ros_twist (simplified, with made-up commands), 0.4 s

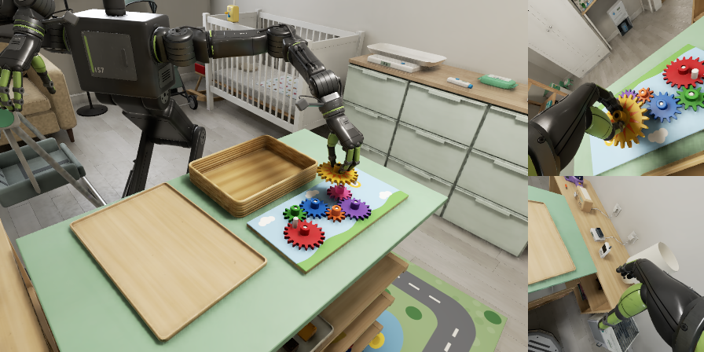R 426 -13 284, 0 0 -100, 100 0 0, 96, tips 15 -12 123, 21 106 124, 4 106 125, -13 107 122, -28 104 102. L 281 740 122, 1 0 -100, -61 -79 0, 15, tips 15 -30 124, 23 -60 125, 6 -60 124, -11 -42 56, -22 -42 51. Camera 1101 660 605, -82 -13 -55, -18 98 5

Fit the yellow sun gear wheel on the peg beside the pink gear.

right_twist: {linear: {x: 0.000, y: 0.000, z: 0.000}, angular: {x: 0.00, y: 0.00, z: 0.00}}
right_gripper: {position: 0.096}
right_thumb: {thumb_x: 0.000, thumb_y: 0.000, thumb_z: 0.000}
right_index: {index_x: 0.000, index_y: 0.000, index_z: 0.000}
right_middle: {middle_x: 0.000, middle_y: 0.000, middle_z: 0.000}
right_ring: {ring_x: 0.000, ring_y: 0.000, ring_z: 0.000}
right_little: {little_x: 0.000, little_y: 0.000, little_z: 0.000}
left_twist: {linear: {x: -0.169, y: 0.130, z: -0.028}, angular: {x: 0.00, y: 0.00, z: 0.15}}
left_gripper: {position: 0.000}
left_thumb: {thumb_x: 0.000, thumb_y: 0.000, thumb_z: 0.000}
left_index: {index_x: 0.000, index_y: 0.000, index_z: 0.000}
left_middle: {middle_x: 0.000, middle_y: 0.000, middle_z: 0.000}
left_ring: {ring_x: 0.000, ring_y: 0.000, ring_z: 0.000}
left_little: {little_x: 0.000, little_y: 0.000, little_z: 0.000}
